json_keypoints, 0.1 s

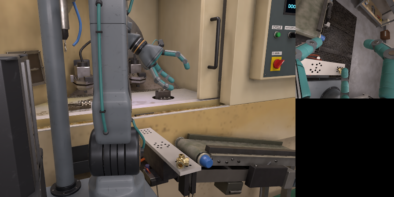R 325 173 1139, 69 -35 -64, -22 -94 27, 93, tips 0 -59 146, 45 26 147, -45 26 147. Camera -68 -499 1238, 38 90 -22, 92 -39 0
{"arm": {"points": [242.6, 214.4, 1215.7, 337.6, 225.5, 1124.0, 312.7, 120.0, 1154.5], "thumb": [0.0, -59.4, 146.5], "index": [44.8, 26.0, 146.5], "middle": [-44.7, 26.0, 146.5]}}

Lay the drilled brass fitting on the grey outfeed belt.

{"arm": {"points": [221.7, 166.5, 1207.4, 309.4, 167.6, 1110.6, 284.4, 72.4, 1141.9], "thumb": [0.0, -50.4, 146.5], "index": [41.8, 24.0, 146.5], "middle": [-41.7, 24.0, 146.5]}}
